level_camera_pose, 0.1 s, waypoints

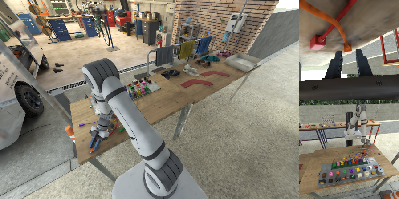R -351 682 273, -38 62 -68, 88 1 -48, 24. Base. Camera 708, 0 70 72, 100 0 0
R412671318462562432588501452024 B500500500

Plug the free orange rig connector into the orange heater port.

hold
